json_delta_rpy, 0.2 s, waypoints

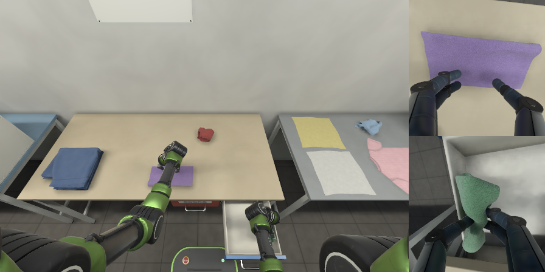R 299 -337 767, -1 -17 -99, 0 99 -17, 6, tips 0 -12 142, 12 12 145, -12 11 144. L 566 201 864, 6 0 -100, 0 100 0, 55, tips 0 37 146, 12 -36 146, -12 -36 146. Base. Head 0 52. Camera 109 0 1762, 62 0 -78, 0 -100 0

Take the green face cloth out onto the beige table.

{"right": {"position": {"x": -0.2, "y": 4.6, "z": -4.5}, "rotation": {"roll": -1.0, "pitch": 0.1, "yaw": 0.0}, "grip": 0.00, "thumb": {"thumb_x": 0.0, "thumb_y": 21.7, "thumb_z": -11.4}, "index": {"index_x": 0.0, "index_y": -17.9, "index_z": -7.7}, "middle": {"middle_x": 0.0, "middle_y": -17.0, "middle_z": -7.7}}, "left": {"thumb": {"thumb_x": 0.0, "thumb_y": 0.3, "thumb_z": 0.0}, "index": {"index_x": 0.0, "index_y": 0.0, "index_z": 0.1}}, "base": {"forward": -0.1, "left": 0.0, "turn_left": 0.0}, "head": {"pan": 0.2, "tilt": 0.0}}
